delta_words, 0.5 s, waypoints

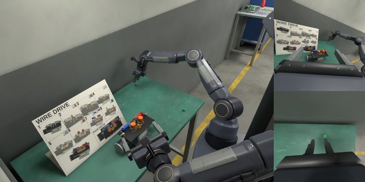R -23 774 1208, -31 93 20, 55 0 83, 32. L -1 520 464, -33 22 92, 89 -26 38, 110. Base. Camera 1664, -1 59 81, 100 2 0

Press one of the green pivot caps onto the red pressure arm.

R left 2 down 24 away 32 tipaway 1 cw 5 tipleft 1 L right 0 tipaway 0 B500500500
